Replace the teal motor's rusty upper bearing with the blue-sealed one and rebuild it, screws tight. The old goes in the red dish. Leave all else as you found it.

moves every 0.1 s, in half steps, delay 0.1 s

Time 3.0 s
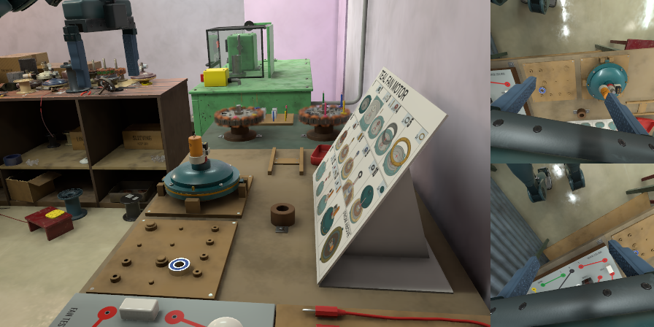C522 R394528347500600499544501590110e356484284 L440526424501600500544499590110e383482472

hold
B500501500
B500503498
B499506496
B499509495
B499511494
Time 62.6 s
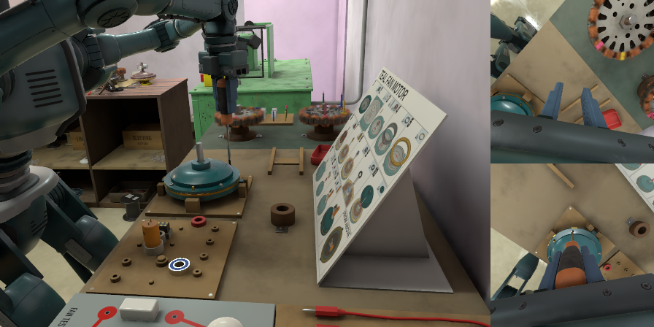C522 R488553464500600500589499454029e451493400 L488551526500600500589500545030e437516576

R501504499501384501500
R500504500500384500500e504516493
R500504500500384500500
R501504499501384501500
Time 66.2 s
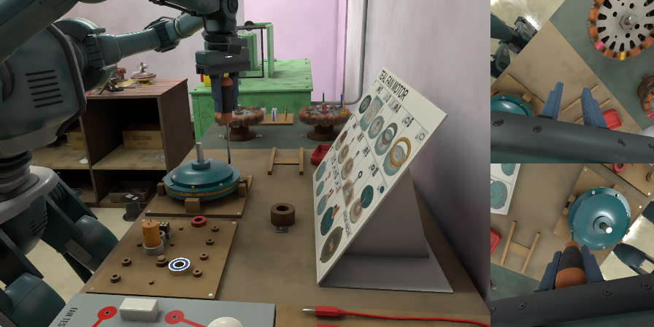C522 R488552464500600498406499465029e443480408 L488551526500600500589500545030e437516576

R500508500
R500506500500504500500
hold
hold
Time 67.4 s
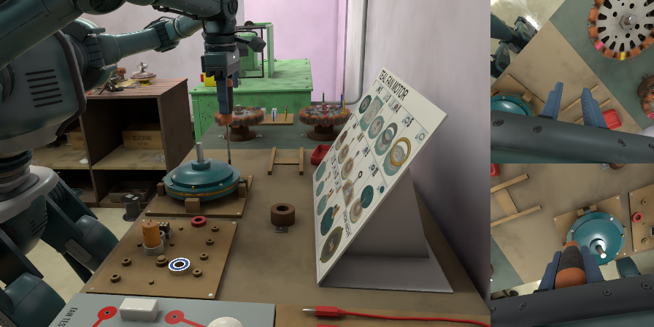C522 R488553464500600499497499400029e448488403 L488551526500600500589500545030e437516576

R500504500501384501500
R500504500501384501500
R501504499501384501500
R501504499501384501500
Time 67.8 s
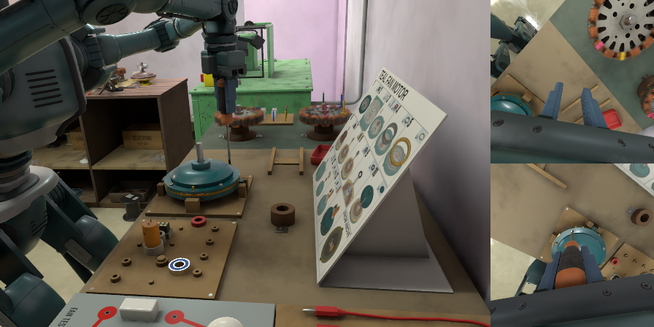C522 R488553464500600499572499431029e450492401 L488551526500600500589500545030e437516576

R501504499503384500500
R500504500501384499500
R500504500501384499500
R501504499501384501500
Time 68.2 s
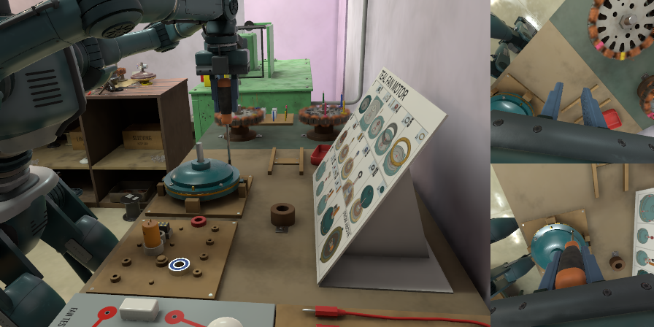C522 R488553464500600500598500518029e452496399 L488551526500600500589500545030e437516576

R501504499501384501500e506516497
R501504499501384501500
R500504500501382499500
R500504500500384500500
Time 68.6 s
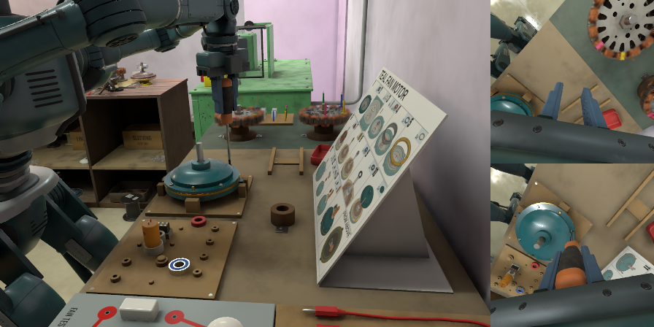C522 R488553464499600500561501579029e453500399 L488551526500600500589500545030e437516576

R501502499501384501500
R501500499501394501500
R501496499
R500492500500498500500
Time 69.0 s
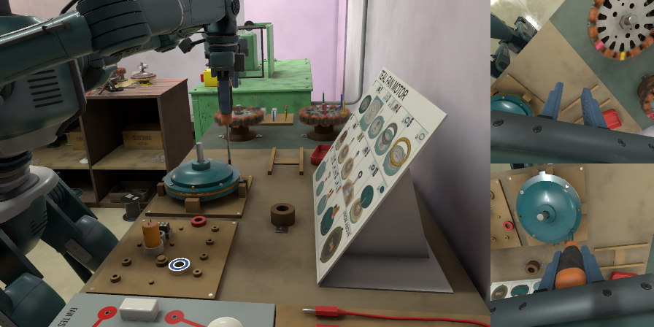C522 R488553464498600499489500599029e454502399 L488551526500600500589500545030e437516576

R500492500500554500500
R500496500500592500500
R500498500500610500500e494480500
R501500501499614499500
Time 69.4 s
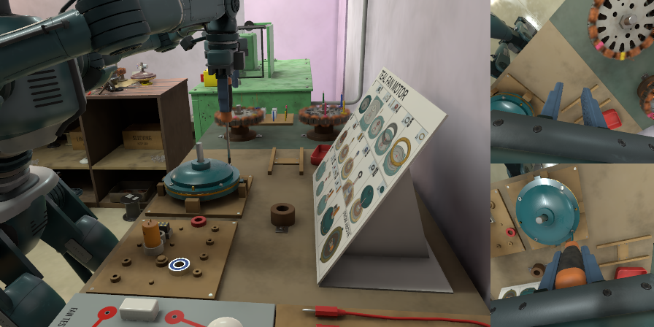C522 R488552464499600500543500590029e453500399 L488551526500600500589500545030e437517576

R500500500499612499500
R500500500500612500500
R500500500500614500500
R500498500500614500500
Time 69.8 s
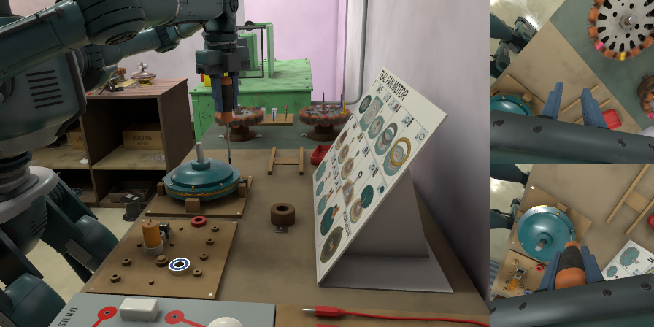C522 R488552464500600500592500538029e452496399 L488551526500600500589500545030e437517576

R500500500500614500500e493478504
R500500500500612500500
R500500500500612500500
R500500500499612499500
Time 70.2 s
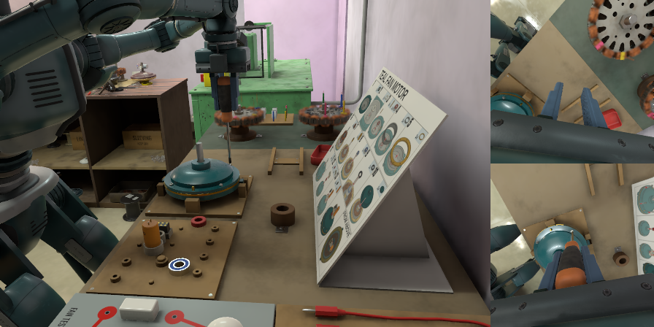C522 R488552464500600500590500457029e450492400 L488551526500600500589500545030e437516576

R500498500499614501500
R500498500500614500500e488474513
R500500500499614499500
R500500500499614499500
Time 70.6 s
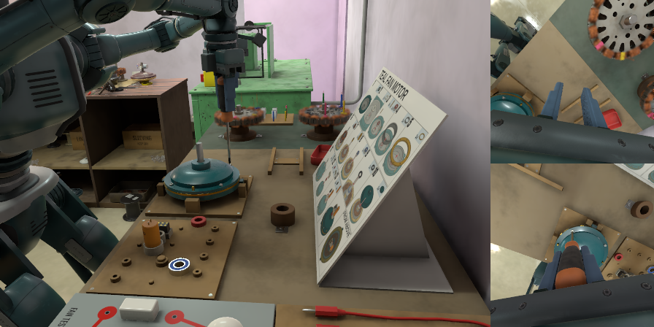C522 R488552464501600499528499404029e448487403 L488551526500600500589500545030e437517576

R500500500500612500500
R500500500500612500500
R500500500500614500500
R500500500500614500500
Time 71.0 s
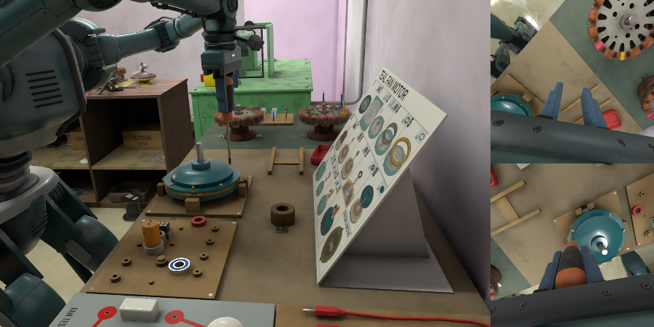C522 R488552464500600498448499415029e446484405 L488551526500600500589500545030e437516576

R500500500500612500500
R497500500499606501500
R499504501499576501500
R500510500500542500500e501504501
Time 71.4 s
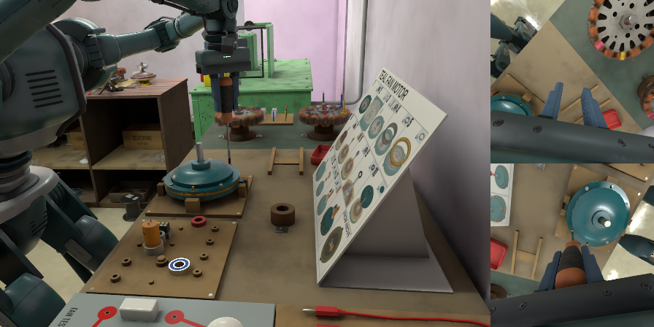C522 R488552464499600498402499481029e443481409 L488551526500600500589500545030e437516576

R500508500500518500500e506508494
hold
hold
hold
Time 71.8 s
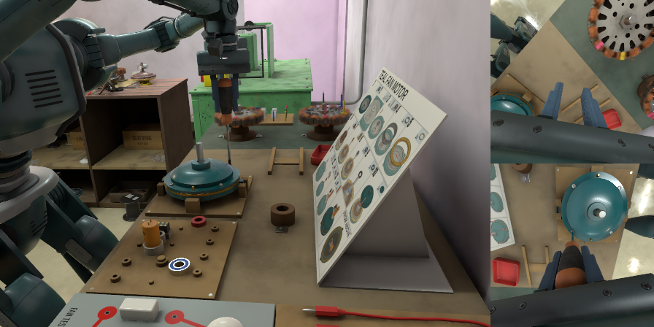C522 R488552464499600498401499489029e444481408 L488551526500600500589500545030e437516576

R500504500501452501500
R500504500501406501500
R500504500501386501500
R500504500501384501500
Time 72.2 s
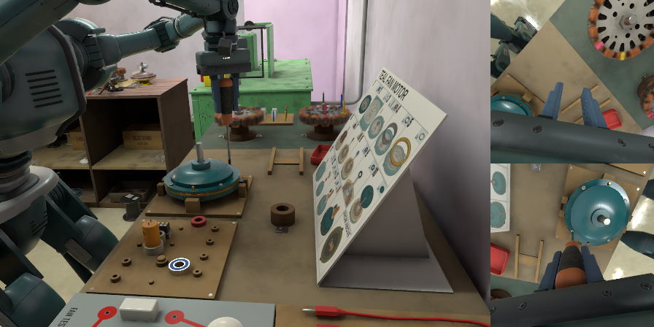C522 R488553464500600498420499440029e446484406 L488551526500600500589500545030e437516576

R500504500501384501500
R500504500501384501500
R500504500501384501500
R500504500501384501500
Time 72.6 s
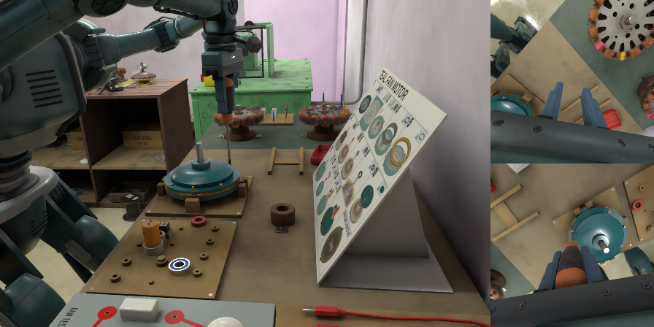C522 R488553464500600498491498400029e449489403 L488551526500600500589500545030e437516576

R500504500501384501500
R501504499503382500500
R501504499503382500500e508516488
R500504500501384501500
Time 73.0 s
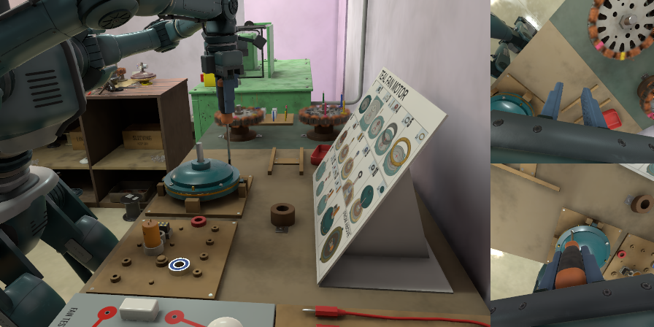C522 R488553464500600500568500427029e450493400 L488551526500600500589500545030e437516576

R500504500500386500500
R500504500501384499500
R501504499503384500500
R501504499501384501500
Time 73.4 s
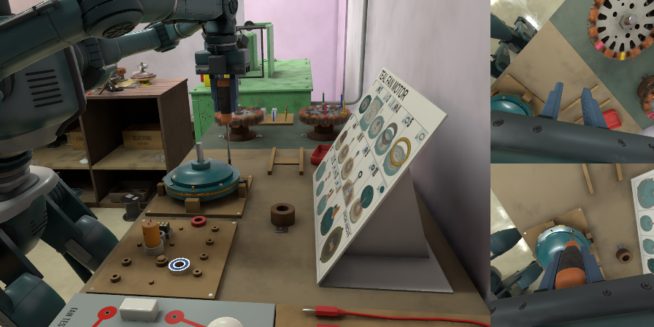C522 R488553464500600500600500501029e452497399 L488551526500600500589500545030e437516576

R503504500501384501500
R500502500500384500500
R500502500501384499500
R501502499503384500500
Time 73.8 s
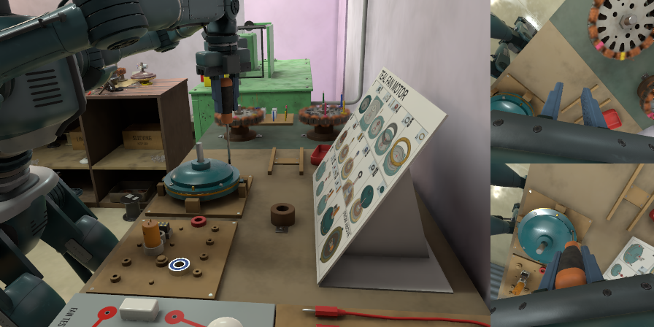C522 R488553464499600499574501568029e453500399 L488551526500600500589500545030e437516576

R501502499501386501500
R500500500500394500500
R500496500
R500492500500498500500
